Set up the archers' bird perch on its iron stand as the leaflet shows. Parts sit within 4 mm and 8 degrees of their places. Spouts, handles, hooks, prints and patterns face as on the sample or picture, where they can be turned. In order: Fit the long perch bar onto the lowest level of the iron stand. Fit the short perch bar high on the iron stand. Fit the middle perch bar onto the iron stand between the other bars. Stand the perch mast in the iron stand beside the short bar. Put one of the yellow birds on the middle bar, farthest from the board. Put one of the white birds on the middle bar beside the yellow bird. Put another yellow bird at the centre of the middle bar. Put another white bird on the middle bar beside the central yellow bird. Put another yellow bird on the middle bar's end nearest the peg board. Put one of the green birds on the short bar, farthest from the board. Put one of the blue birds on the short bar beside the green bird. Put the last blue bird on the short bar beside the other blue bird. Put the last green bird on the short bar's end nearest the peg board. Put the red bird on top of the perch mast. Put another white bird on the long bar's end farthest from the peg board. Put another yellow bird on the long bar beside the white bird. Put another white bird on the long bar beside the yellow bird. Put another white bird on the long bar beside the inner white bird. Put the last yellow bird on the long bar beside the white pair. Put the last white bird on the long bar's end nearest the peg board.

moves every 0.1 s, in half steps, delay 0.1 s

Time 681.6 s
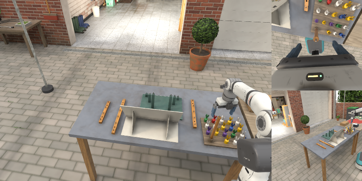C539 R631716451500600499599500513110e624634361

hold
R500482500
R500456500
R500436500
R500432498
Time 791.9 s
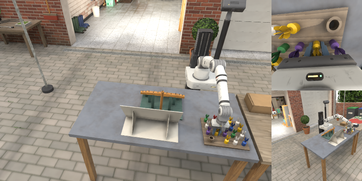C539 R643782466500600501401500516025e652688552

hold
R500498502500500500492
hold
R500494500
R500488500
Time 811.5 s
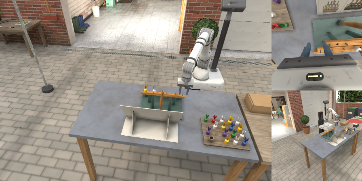C539 R593734520500600501401500516042e636646597

R602526441
R602528441
R602526439
R600526439
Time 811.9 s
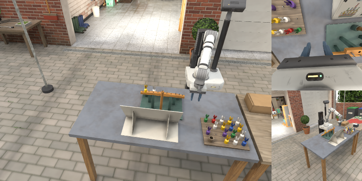C539 R613739508500600501401500516042e643649590

R600526441
R602526441
R602526441
R602526441
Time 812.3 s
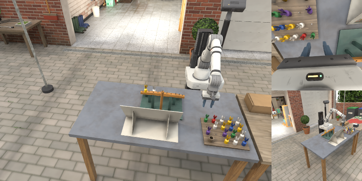C539 R633745495500600501401500516042e650654581

R602526441
R600530441
R596538443
R579546453
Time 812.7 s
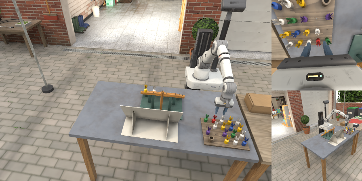C539 R655752482500600502401500516042e658662571

R553552470
R526546485
R510532496
R502516500
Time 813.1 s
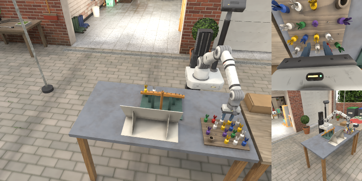C539 R660760479500600501401500516042e661667565

hold
hold
hold
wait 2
R500528500
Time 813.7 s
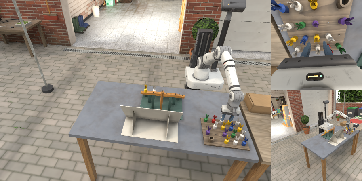C539 R660761479500600501401500516042e661667565

R498560500
R498586500500498500500
R500586500
R500572502
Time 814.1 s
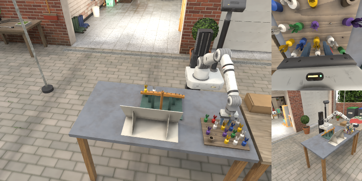C539 R660775479500600501401500515042e661672561

R500550500
R500524500
hold
hold
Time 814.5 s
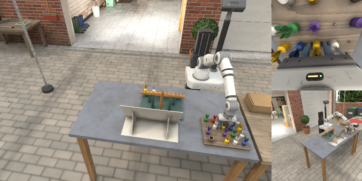C539 R660782479500600501401500515042e661675559

hold
R500500500
R500500500500500500478
hold
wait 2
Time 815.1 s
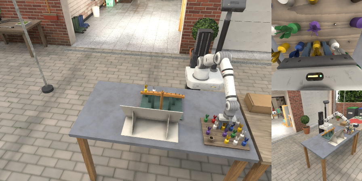C539 R660782479500600501401500515026e661675559

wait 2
R500498500500500500492
hold
R500496500
R500492500
R500478500
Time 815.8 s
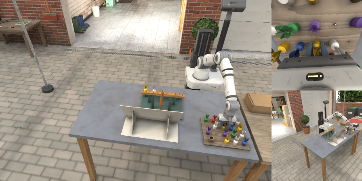C539 R660782479500600501401500515025e661675559

R500456500
R498430502
R494404506
R480392513
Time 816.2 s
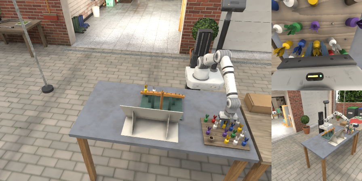C539 R660772479500600501401500515025e661670563

R465392523
R445406536
R431418546
R420434555
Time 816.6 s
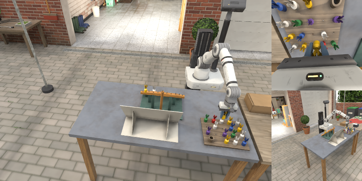C539 R650749486500600501401500515025e657659573

R414448559
R408462563
R406470563500502500500
R404474563
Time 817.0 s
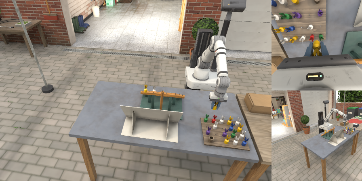C539 R632741498501600500401501515025e650651584

R404478563
R402480565
R402482565
R404480565
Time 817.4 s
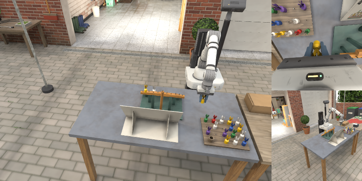C539 R613737511501600500401501516025e643646593

R404482565
R404480565
R402482565
R402480563
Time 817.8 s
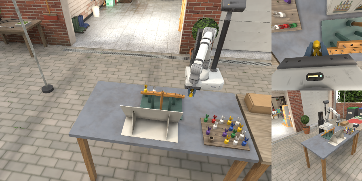C539 R594733524501600500401501516025e638644601

R402482563
R404482563
R404484565502502502500
R404490565
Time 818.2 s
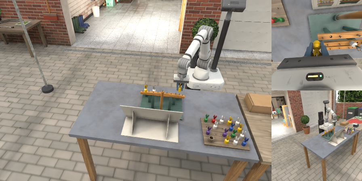C539 R577730535501600500401501516025e632643606

R402502565
R408522559500500500500
R418546553
R443562538
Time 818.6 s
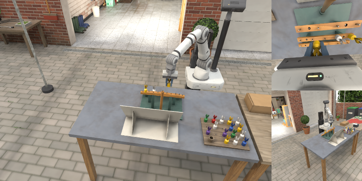C539 R558732548501600500401501517025e623646608

R471566521
R492554506
R500534500
R500516500
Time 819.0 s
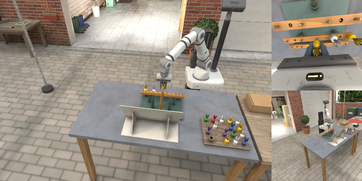C539 R553744552501600501401501517025e619649607

R500506500
hold
hold
hold
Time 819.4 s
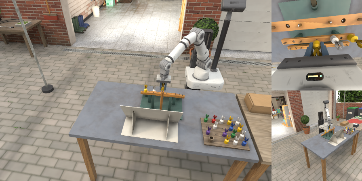C539 R553745552501600501401501517025e619649606

R500514500
R500528498
R500536498
R500532498
R500526500
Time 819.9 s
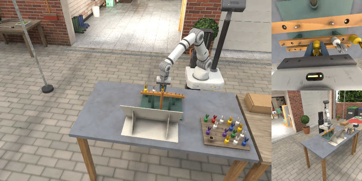C539 R553750552501600501401501517025e617650605

R500522500
R500512500
hold
hold
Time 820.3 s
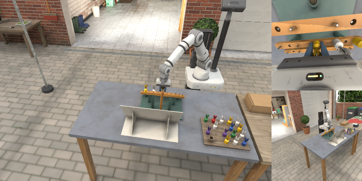C539 R553754552501600501401501517025e616651604

R500500500500500500517
hold
hold
hold
hold
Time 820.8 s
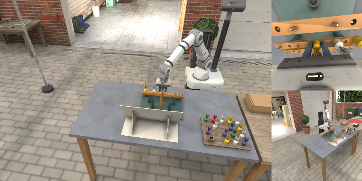C539 R553754552501600501401501517042e616651604

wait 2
R500496500
R500484500
R500464500
R500434500
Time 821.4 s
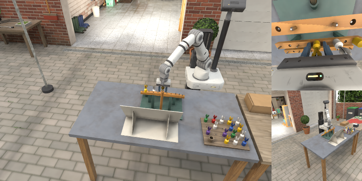C539 R553751552501600501401501517042e617650605

R500406500
R504388498
R512386494
R531404477
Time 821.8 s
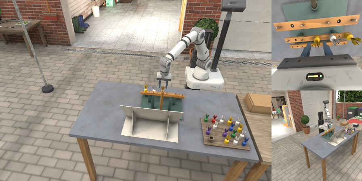C539 R553730551501600500401500517042e622646609

R559434456
R580468439
R592496433
R592518433
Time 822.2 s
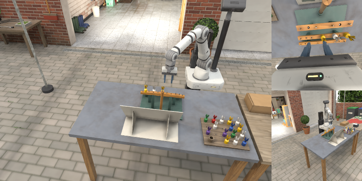C539 R567722540500600501401500517042e629644607

R592530433
R590536433
R590538433
R590540435
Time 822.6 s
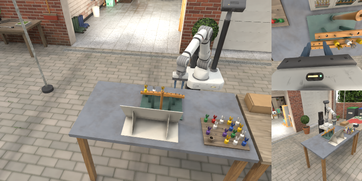C539 R583727529500600501401500517042e635644602

R590540435
R590538435
R590538433
R590538433
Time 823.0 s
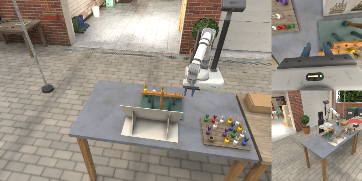C539 R603736514500600501401500517042e640647594

R590540435
R588540435
R588540435
R588538435500498500500
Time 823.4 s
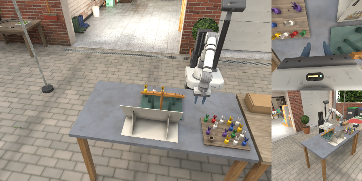C539 R621744500500600501401500517042e645652584

R590538435
R590538435
R588540435498500498500
R574542444
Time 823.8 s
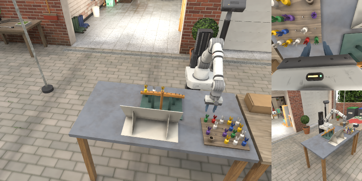C539 R637751489500600502401500516042e652660573

R553546460
R527542479
R510528492
R502514500
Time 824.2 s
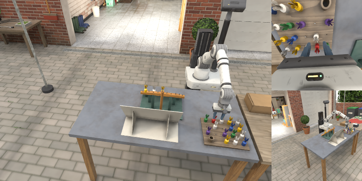C539 R646760481500600501401500516042e654666567

hold
hold
hold
hold
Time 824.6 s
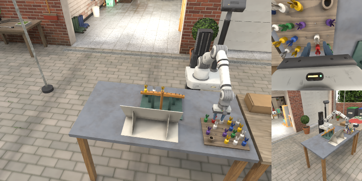C539 R646761482501600501401500516042e654666567

R500528500
R500558500
R500586500
R500588500
R500572500
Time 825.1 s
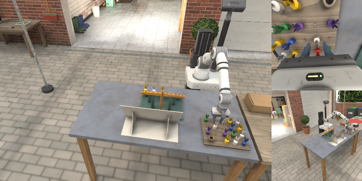C539 R646775482501600501401500516042e654671563

R500550500
R500524500
R500508502
hold
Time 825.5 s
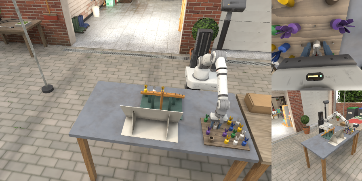C539 R646782482501600501401500516042e654674560

hold
hold
R500500500500500500478
hold
hold
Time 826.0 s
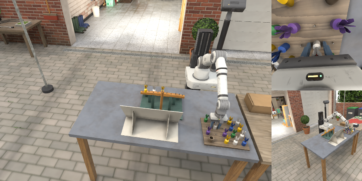C539 R646782482501600501401500516030e654674561

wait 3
R500498500500500500492
hold
R500496500
R500492500
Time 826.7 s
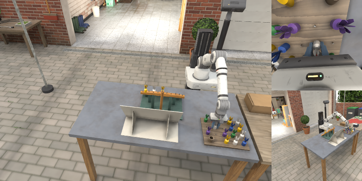C539 R646782482501600501401500516025e654674561

R498478502
R498458502
R488434512
R473414525
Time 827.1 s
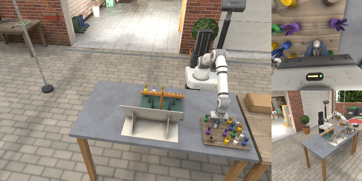C539 R645772483501600501401500516025e654670563

R453410542
R440416552
R430432560
R424442566
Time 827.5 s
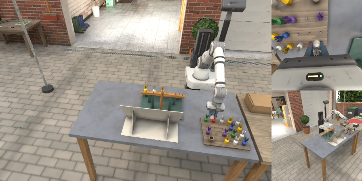C539 R632757493501600500401501516025e649659575

R420450569
R418454571
R418458571
R418460573
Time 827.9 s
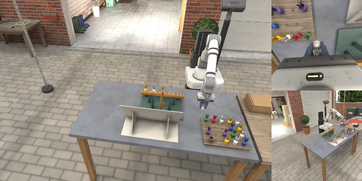C539 R616747508501600500401501516025e644650587

R418460573
R416458571
R416458571
R418460571
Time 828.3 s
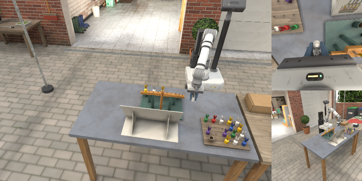C539 R600739522501600500401501516025e640645597

R418462573
R416462573
R414468573
R414474573
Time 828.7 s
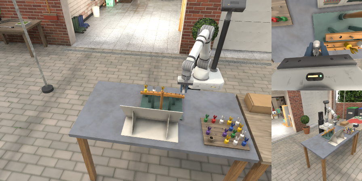C539 R583732537501600500401501516025e636642606

R418496571
R424526564
R444552548502502502500
R471562525
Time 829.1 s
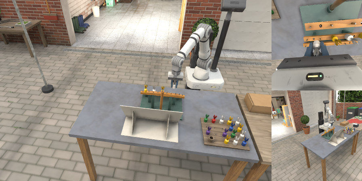C539 R571737548501600500401501516025e630642610

R492552508
R500534500
R500516500
hold
